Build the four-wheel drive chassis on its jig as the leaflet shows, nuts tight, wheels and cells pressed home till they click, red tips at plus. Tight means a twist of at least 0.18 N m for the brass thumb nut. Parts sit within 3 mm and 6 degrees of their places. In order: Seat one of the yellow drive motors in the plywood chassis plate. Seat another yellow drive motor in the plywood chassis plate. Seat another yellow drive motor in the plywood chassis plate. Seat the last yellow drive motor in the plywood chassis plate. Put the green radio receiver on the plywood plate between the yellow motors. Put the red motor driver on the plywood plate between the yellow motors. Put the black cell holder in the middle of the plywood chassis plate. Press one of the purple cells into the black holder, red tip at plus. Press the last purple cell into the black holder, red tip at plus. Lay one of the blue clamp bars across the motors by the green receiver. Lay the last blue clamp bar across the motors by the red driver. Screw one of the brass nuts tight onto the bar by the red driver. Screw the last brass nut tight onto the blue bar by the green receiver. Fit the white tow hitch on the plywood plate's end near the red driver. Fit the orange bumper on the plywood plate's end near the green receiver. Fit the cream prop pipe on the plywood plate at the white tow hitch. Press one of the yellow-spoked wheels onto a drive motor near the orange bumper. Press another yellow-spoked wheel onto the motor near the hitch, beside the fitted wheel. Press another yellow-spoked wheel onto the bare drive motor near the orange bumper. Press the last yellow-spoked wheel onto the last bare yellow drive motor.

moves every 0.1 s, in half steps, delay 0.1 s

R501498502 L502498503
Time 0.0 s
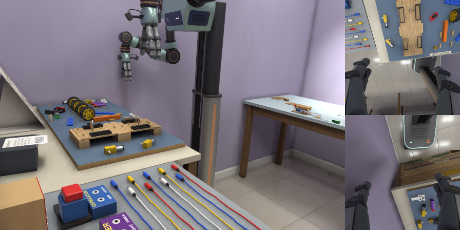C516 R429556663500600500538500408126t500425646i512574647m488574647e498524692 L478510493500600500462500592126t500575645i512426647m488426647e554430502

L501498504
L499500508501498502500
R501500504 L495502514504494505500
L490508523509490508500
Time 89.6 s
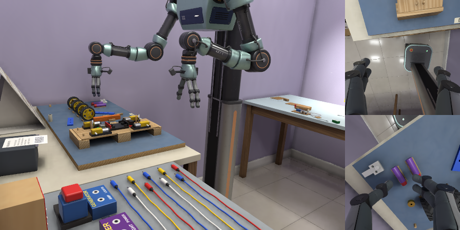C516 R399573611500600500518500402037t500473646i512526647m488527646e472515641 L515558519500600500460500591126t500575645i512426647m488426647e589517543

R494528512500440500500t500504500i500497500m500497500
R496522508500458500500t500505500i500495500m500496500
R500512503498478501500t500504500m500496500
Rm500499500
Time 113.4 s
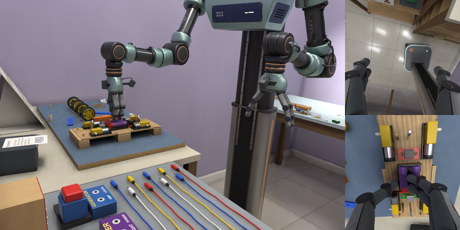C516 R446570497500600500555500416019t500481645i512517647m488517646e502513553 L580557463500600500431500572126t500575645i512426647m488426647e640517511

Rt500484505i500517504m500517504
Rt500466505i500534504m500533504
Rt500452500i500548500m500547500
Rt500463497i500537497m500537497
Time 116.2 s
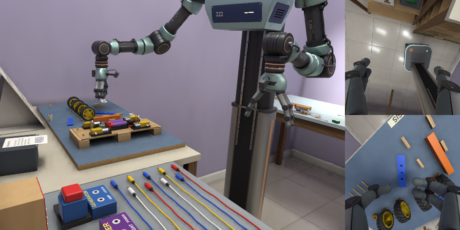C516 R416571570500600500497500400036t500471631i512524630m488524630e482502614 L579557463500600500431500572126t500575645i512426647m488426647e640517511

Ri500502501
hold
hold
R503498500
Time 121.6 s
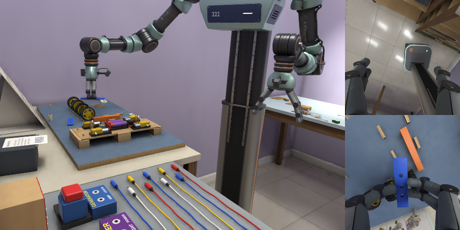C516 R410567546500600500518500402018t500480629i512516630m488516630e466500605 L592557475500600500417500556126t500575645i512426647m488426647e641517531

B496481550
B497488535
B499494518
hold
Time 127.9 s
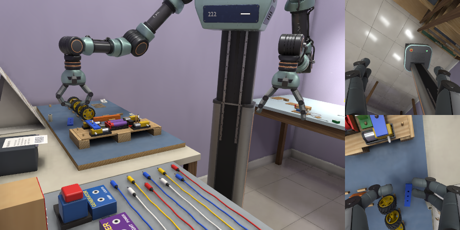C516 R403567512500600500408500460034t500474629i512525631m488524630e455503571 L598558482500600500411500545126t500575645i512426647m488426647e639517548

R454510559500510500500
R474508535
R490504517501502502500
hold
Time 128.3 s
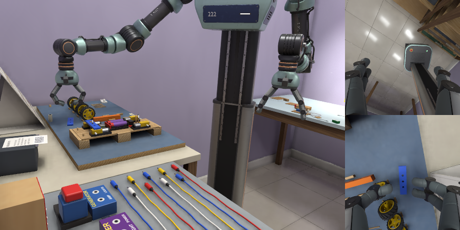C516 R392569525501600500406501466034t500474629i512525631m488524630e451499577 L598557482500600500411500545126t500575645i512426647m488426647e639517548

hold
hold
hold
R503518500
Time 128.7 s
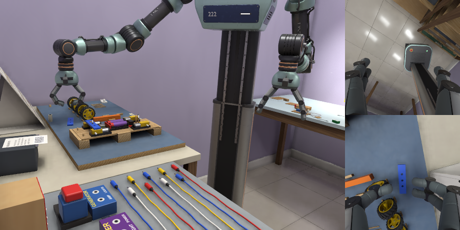C516 R392569525500600500406500467034t500474629i512525631m488524630e451499577 L598558482500600500411500545126t500575645i512426647m488426647e639517548

R503542500
R504558499
R503560500
R503556500498500501500
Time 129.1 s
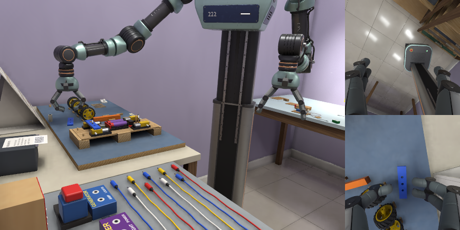C516 R392577525501600500406501467034t500474629i512525631m488524630e452500573 L598557482500600500411500545126t500575645i512426647m488426647e639517548

R504550502
R502536503
R501524502
R503512500
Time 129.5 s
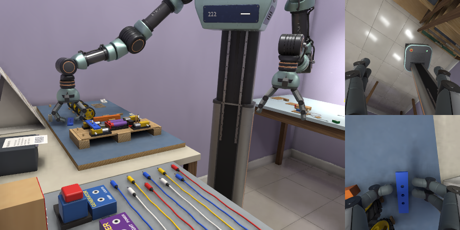C516 R392588525501600500406500467034t500474629i512525631m488524630e453500567 L598558482500600500411500545126t500575645i512426647m488426647e639517548

hold
hold
R501496502
Rt500506500i500496500m500496500
Rt500507500i500495500
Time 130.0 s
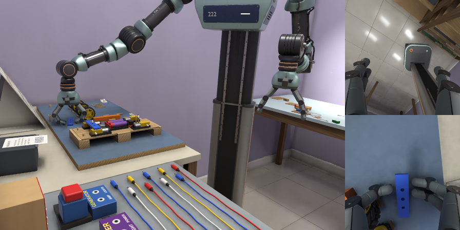C516 R392590525500600500406500467034t500474629i512525631m488524630e453500566 L598558482500600500411500545126t500575645i512426647m488426647e639517548

Ri500495500m500496500
Ri500495500m500496500
Ri500495500m500496500
Rt500502500i500495500m500496500
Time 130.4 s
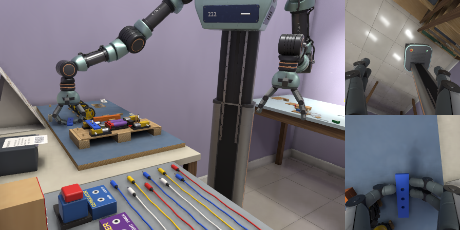C516 R392590525500600500406500467022t500480629i512519631m488520630e453500566 L598558482500600500411500545126t500575645i512426647m488426647e639517548

Rt500497500i500501500m500496501
Rt500499500i500499500m500500501
Rt500502499i500498499m500500499
Rt500504498i500496498m500499498
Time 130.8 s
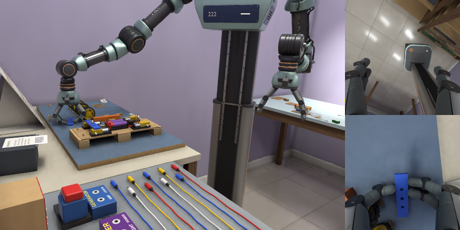C516 R392590525500600500406500467021t500479630i512518631m488517631e453500566 L598558482500600500411500545126t500575645i512426647m488426647e639517548

hold
R503496500t500503499m500497500
R503492500m500498500
R501480502
R501466502t500503499i500497500
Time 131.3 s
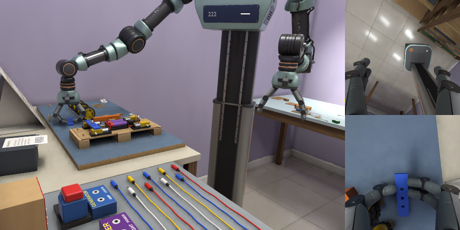C516 R392589525500600500406500467018t500481629i512516630m488516630e453500566 L598558482500600500411500545126t500575645i512426647m488426647e639517548

R501444502
R506428501500498500500
R511414502500490500500
R522414499500476500500i500496498m500497499
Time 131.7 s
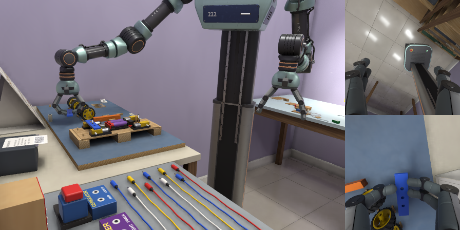C516 R393577525500600500406500465018t500481629i512516631m488516630e453501573 L598557482500600500411500545126t500575645i512426647m488426647e639517548

R541442494500450500500
R557470490502424499500
R566488488502412499500
R568494487499410498500
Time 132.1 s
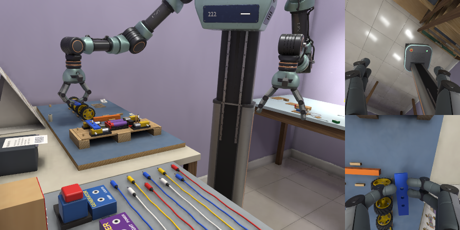C516 R401566523499600500429500430018t500481630i512516631m488516630e453501583 L598557482500600500411500545126t500575645i512426647m488426647e639517548

R569496488499410498500
R570496490502410499500
R570494490502410499500
R567494490500412500500
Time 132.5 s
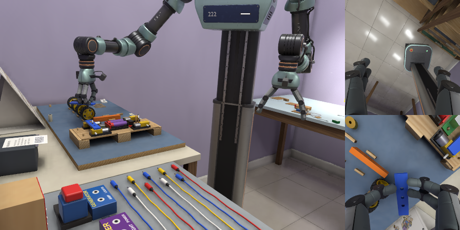C516 R416566521500600500486500401018t500481630i512516631m488516630e458505588 L598557482500600500411500545126t500575645i512426647m488426647e639517548

R569494488499408498500
R567496490500410500500
R567496490502410499500
R567494490502410499500
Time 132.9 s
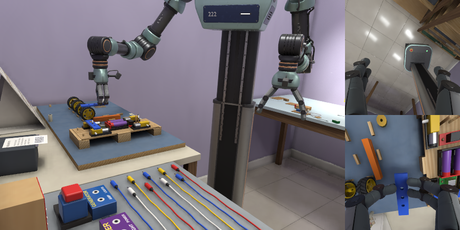C516 R430565518499600500550500414018t500481630i512516631m488516630e464509590 L598558482500600500411500545126t500575645i512426647m488426647e639517548

R567494490500410500500
R569494488500410500500
R567496490500410500500
R567494490500410500500
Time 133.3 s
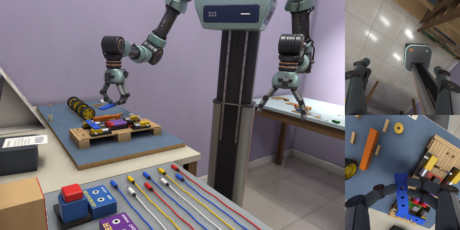C516 R444564516500600500593500463018t500481630i512516631m488516630e473515589 L598558482500600500411500545126t500575645i512426647m488426647e639517548

R567494490502410499500
R567496490502412499500
R566500488500412500500
R560506490500418500500
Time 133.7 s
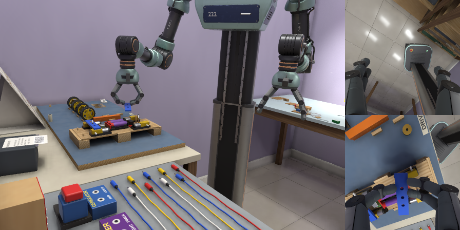C516 R458564514500600500596500527018t500481630i512516631m488516630e485520586 L598558482500600500411500545126t500575645i512426647m488426647e639517548

R539522496500446500500t500504498m500498500
R518534501500476500500
R504526502
hold
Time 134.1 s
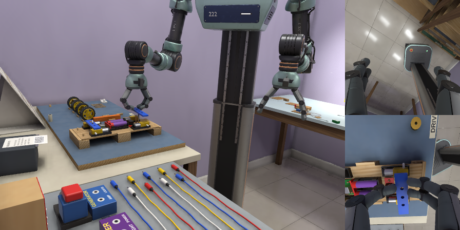C516 R465569513500600500582500557018t500481630i512516631m488516631e496523584 L598558482500600500411500545126t500575645i512426647m488426647e639517548

hold
R501498502
R503498500499500498500
R500502500496502495500
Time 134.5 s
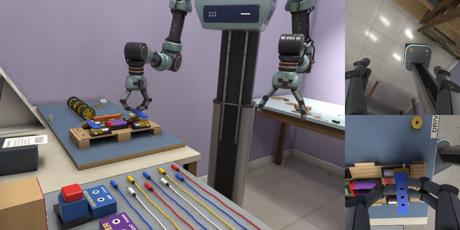C516 R464569512500600500583500556018t500481630i512516631m488516631e497523584 L598558482500600500411500545126t500575645i512426647m488426647e639517548

R496506498497504492500
R497512500
R500518500
R501520502
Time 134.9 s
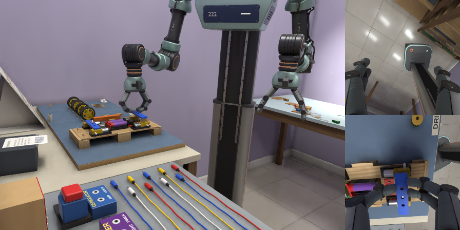C516 R464572512504600499583498555018t500481630i512516631m488516631e494522585 L598558482500600500411500545126t500575645i512426647m488426647e639517548

R503518500
R503510500
R501504502
hold
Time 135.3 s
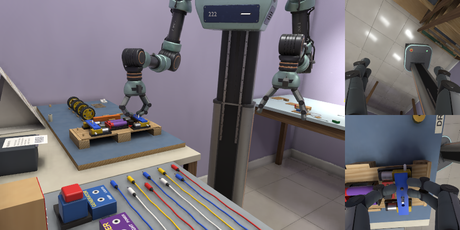C516 R464575512504600499583498555018t500481630i512516631m488516631e495522584 L598558482500600500411500545126t500575645i512426647m488426647e639517548

hold
Rt500502499i500498499m500499499
R501498502t500500501i500499500m500499500
Rt500498500i500502500m500502500
Rt500497500i500503500m500503500
Rt500495500i500506500m500506500
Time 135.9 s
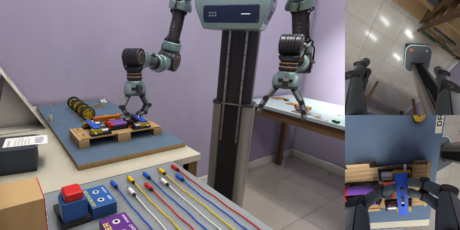C516 R464575512504600499583498555019t500480630i512516631m488516631e495522585 L598558482500600500411500545126t500575645i512426647m488426647e639517548

Rt500494500i500508500m500509500
Rm500507500
hold
Ri500502500
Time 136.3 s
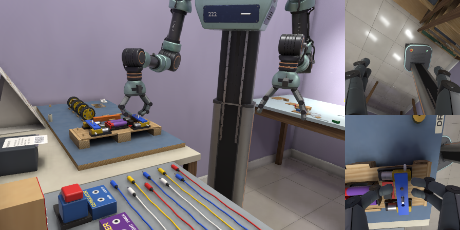C516 R464575512504600499583498555033t500474630i512524631m488525631e495522585 L598558482500600500411500545126t500575645i512426647m488426647e639517548

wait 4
R501496502
hold
hold
R501488502
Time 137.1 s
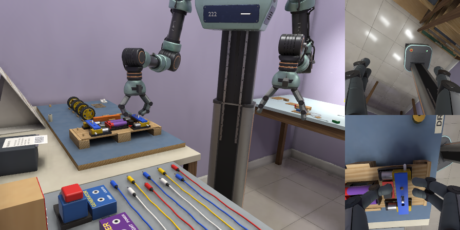C516 R464575512504600499583498555035t500473630i512525631m488525631e495522585 L598558482500600500411500545126t500575645i512426647m488426647e639517548

R501470502
R497456512
R491448532500502500500
R484464559501502502500
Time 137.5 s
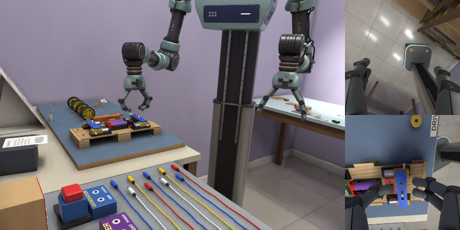C516 R464568513503600498584498555035t500473630i512525631m488526631e493522586 L598558482500600500411500545126t500575645i512426647m488426647e639517548

R476492585501504502500
R473518600501504502500
R472526603500506503500
R475532594
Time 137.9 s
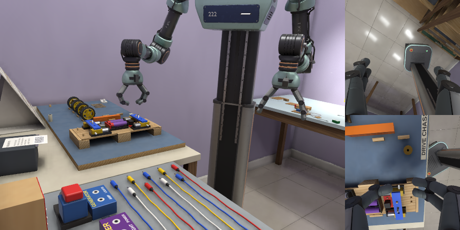C516 R458568531502600499585499552035t500473630i512525631m488526631e481515604 L598558482500600500411500545126t500575645i512426647m488426647e639517548

R481538572501504502500
R489546548
R497544520
R501534504
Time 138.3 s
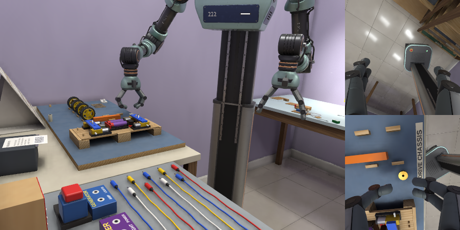C516 R455576545501600500587500550035t500473630i512525631m488526631e473503620 L598557483500600500411500545126t500575645i512426647m488426647e639517548

R502516499
hold
hold
hold
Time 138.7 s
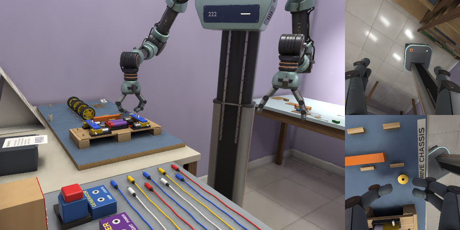C516 R455580544501600500586500550035t500473630i512525631m488526631e476505619 L598558482500600500411500545126t500575645i512426647m488426647e639517548

hold
R503520500
R503540500501500502500
R504544502
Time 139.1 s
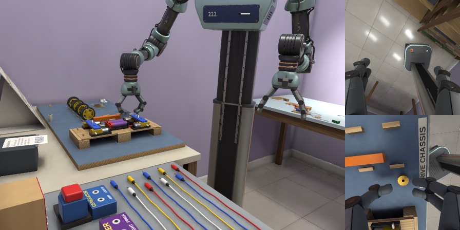C516 R455583545501600500587499550035t500473630i512525631m488526631e477506619 L598557482500600500411500545126t500575645i512426647m488426647e639517548

R503532500
R503518500
hold
hold
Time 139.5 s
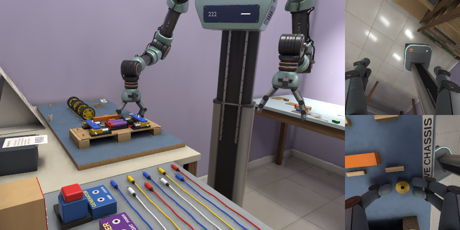C516 R455589545500600500586500550035t500473630i512525631m488526631e482510616 L598558482500600500411500545126t500575645i512426647m488426647e639517548

hold
Rt500506500i500496500m500495500
Ri500495500
Rt500505500i500495500m500494500
Rt500503500i500495500m500494500
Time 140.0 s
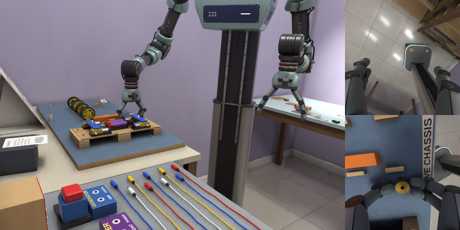C516 R455589545500600500586500550026t500478630i512522631m488522631e482510616 L598558482500600500411500545126t500575645i512426647m488426647e639517548

Ri500495500m500494500
Rt500502500i500495500m500494500
Rt500498500i500495500m500497500
Ri500498500m500500499
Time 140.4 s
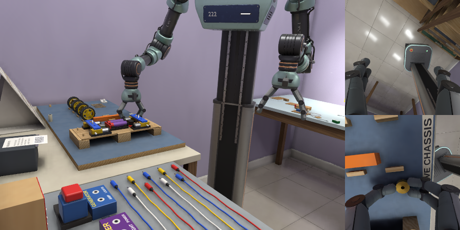C516 R455589545500600500586500550019t500480630i512516631m488516632e482510616 L598557482500600500411500545126t500575645i512426647m488426647e639517548

Rt500502498i500499499m500498498
R500500500t500506497i500498498m500496498
R500496500t500505498i500499499m500497499
R500480500i500498499m500497499
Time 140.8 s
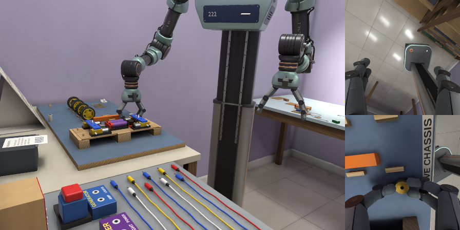C516 R455589545500600500586500550018t500480629i512515630m488515631e482510616 L598558482500600500411500545126t500575645i512426647m488426647e639517548

R501458502m500496498
R501434502t500505498i500496498m500495498
R502416499
R504410492500498500500
